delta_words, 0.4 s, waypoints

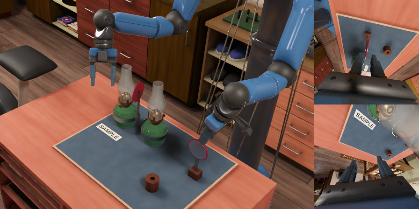R -143 863 1279, 2 87 -50, 100 0 4, 60. L 217 897 1046, -23 94 25, -68 3 -73, 27. Base. Camera 1897, 4 60 80, 100 -6 0

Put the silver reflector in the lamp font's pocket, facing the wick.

R right 0 tipaway 0 L left 8 down 35 away 9
